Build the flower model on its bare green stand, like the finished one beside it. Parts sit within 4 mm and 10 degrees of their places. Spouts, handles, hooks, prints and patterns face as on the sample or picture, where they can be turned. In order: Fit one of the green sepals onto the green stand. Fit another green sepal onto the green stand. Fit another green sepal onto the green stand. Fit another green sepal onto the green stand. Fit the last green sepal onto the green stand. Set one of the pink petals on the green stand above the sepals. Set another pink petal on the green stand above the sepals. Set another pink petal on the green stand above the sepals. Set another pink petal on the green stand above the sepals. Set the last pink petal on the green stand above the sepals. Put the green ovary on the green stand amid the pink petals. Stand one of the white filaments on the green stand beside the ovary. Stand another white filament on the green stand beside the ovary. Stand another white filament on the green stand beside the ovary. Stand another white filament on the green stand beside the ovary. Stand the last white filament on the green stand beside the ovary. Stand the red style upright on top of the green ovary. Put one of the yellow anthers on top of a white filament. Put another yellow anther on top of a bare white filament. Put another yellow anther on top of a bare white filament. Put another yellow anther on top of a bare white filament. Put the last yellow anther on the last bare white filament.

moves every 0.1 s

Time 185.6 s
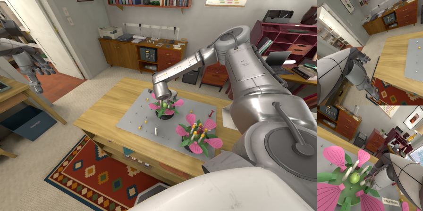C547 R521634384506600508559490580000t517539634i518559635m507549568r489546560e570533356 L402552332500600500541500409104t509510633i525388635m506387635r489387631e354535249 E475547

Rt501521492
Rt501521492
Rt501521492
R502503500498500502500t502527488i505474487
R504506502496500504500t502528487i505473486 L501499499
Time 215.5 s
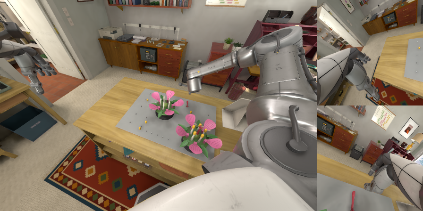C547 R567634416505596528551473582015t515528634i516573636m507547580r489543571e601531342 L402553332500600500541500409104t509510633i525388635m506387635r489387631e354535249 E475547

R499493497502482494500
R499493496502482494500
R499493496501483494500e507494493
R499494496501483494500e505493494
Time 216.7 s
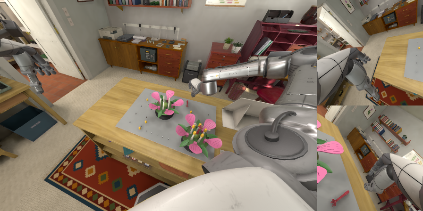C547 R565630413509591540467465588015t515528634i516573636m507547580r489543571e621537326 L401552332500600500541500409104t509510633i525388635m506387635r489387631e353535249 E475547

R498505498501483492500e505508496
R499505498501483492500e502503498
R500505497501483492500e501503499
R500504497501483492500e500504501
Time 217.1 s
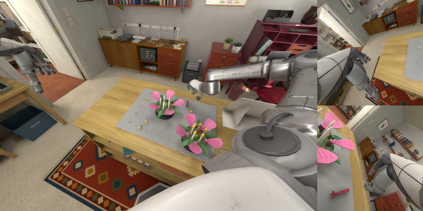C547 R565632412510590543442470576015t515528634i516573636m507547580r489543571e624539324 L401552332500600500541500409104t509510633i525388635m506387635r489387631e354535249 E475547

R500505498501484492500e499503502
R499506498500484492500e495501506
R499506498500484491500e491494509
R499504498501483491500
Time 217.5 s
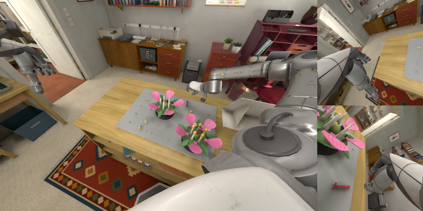C547 R565635412511588546422479559015t515528634i516573636m507547580r489543571e622539325 L401552332500600500541500409104t509510633i525388635m506387635r489387631e354535249 E475547

R499505498501483491500
R499505498500484490500
R499505498500485490500
R500506498500485490500
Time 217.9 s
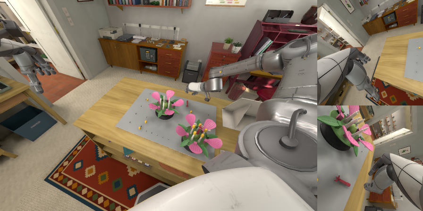C547 R565638413511586550408490537015t515528634i516573636m507547580r489543571e614531332 L401552332500600500541500409104t509510633i525388635m506387635r489387631e354535249 E475547

R501514497500487491500
R500522498500490493500
R500532498500495496500
R500537498
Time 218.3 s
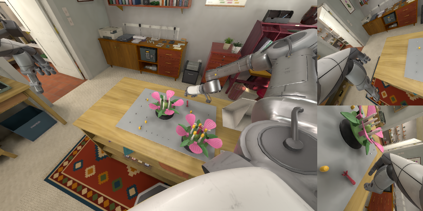C547 R565647412512585552403500523015t515528634i516573636m507547580r489543571e609534337 L402552332500600500541500409104t509510633i525388635m506387635r489387631e354535249 E475547

R501532498
R500521498500500500500
R499509498
hold
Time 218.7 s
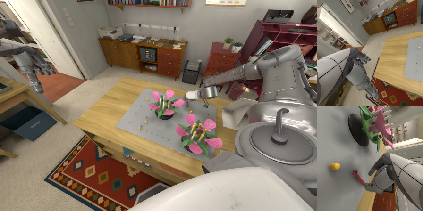C547 R565657412512585551403500523015t515528634i516573636m507547580r489543571e609543338 L402552332500600500541500409104t509510633i525388635m506387635r489387631e354535248 E475547

hold
R500499498
R500501499
R501506504
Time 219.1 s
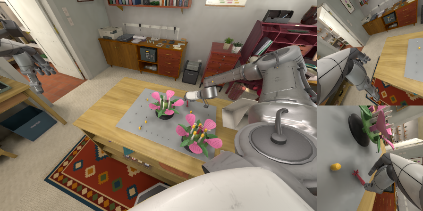C547 R565658412512585551403500523015t515528634i516573636m507547580r489543571e609544338 L402552332500600500541500409104t509510633i525388635m506387635r489387631e354535249 E475547

R502512508
R503515510
R502515508
R502510506
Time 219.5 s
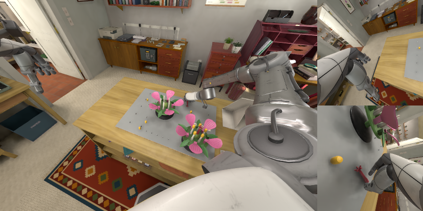C547 R566664416512585551403500523015t515528634i516573636m507547580r489543571e606550341 L402552332500600500541500409104t509510633i525388635m506387635r489387631e354535249 E475547

R501506502
R500501501
hold
hold
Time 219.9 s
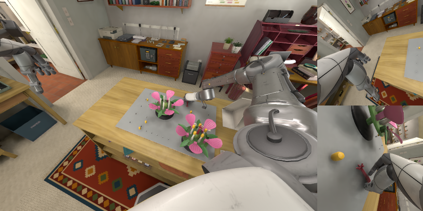C547 R567666418512585551403500523015t515528634i516573636m507547580r489543571e605552341 L402552332500600500541500409104t509510633i525388635m506387635r489387631e354535249 E475547

hold
Rt500504500i500495500
R500499498t501505500i501494500
Rt501505500i501494500
Rt501505500i501493500
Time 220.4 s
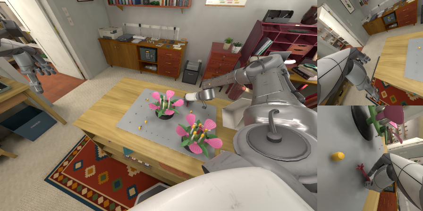C547 R567666418512585551403500523008t516533634i517569636m507547580r489543571e605552341 L402552332500600500541500409104t509510633i525388635m506387635r489387631e354535249 E475547

Rt501505500i501493500
Rt501505500i501492500
Rt501505500i501492499
Rt500501500i500494499
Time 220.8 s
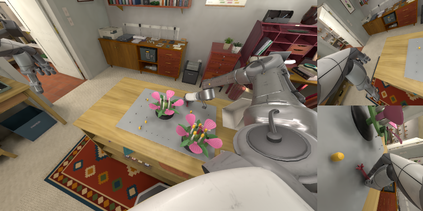C547 R567666418512585551403500523001t516537635i517563637m507547580r489543571e605552341 L402552332500600500541500409104t509510633i525388635m506387635r489387631e354535249 E475547

Rt500506498i501491497m500500499r500500499
Rt501512496i502486495m500500496r500500497
Rt502516494i503483493
Rt501515495i503484494m500500497r500500497
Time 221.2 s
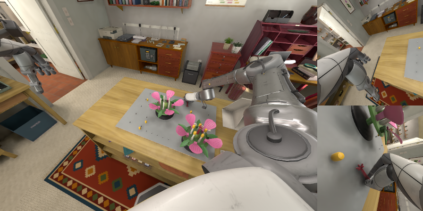C547 R567666418512585551403500523000t517538634i517562636m507547577r489543569e605552341 L402552332500600500541500409104t509510633i525388635m506387635r489387631e354535249 E475547

Rt501515495m500500497r500500497
Rt501514495m500500497r500500497
Rt501514495m500500497r500500497
Rt501514495m500500497r500501497
Rt501514495m500500497r500501497
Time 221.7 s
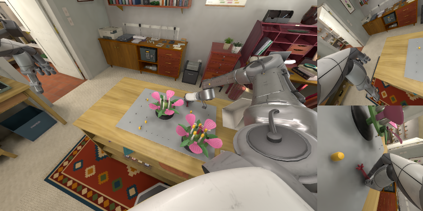C547 R567666418512585551403500523000t517538634i517562636m507547573r489544564e605552341 L402552332500600500541500409104t509510633i525388635m506387635r489387631e354535249 E475547

R500495499500500501500t501514495m500500497r500501497
R500486499500501502500t501514495m500500497
R498482500499504506500t501512496i502487495m500501497r500501498
R496487500497507511500t500508498i501491497r500502499
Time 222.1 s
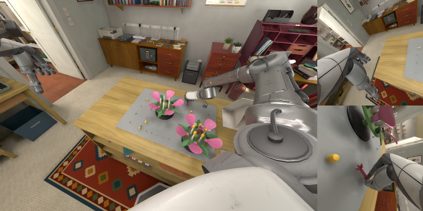C547 R566662418510586551403496526000t517538634i518561636m507548569r489545561e606549340 L402552332500600500541500409104t509510633i525388635m506387635r489387631e354535248 E475547

R496494501496508515500t501507498i501493498m500501500
R496497502495508516500t501508498i501492498m500500501r500500501
R496498501495509516500t501509498
R496498501495509516500t501508498i501492498
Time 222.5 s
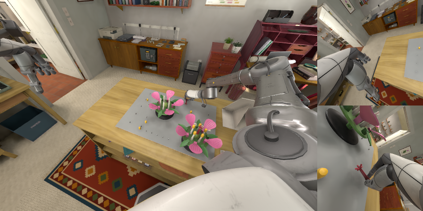C547 R564660418498590545409480537001t516537634i517562636m507548569r489546561e608553339 L402552332500600500541500409104t509510633i525388635m506387635r489387631e354535249 E475547

R496497501495509515500t501508498i501492497m500500501
R495497501494509515500t501507498
R496497501494509515500r500500501
R496498501494509515500t501508498i501493498
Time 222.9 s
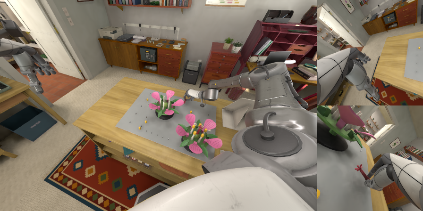C547 R562660419481591537424463553001t516537635i517561636m507548570r489546562e609557338 L401552332500600500541500409104t509510633i525388635m506387635r489387631e354535249 E475547

R496498501493509514500t501508498
R496498502492509514500
R495497502492509514500e493506504
R495498501492509514500
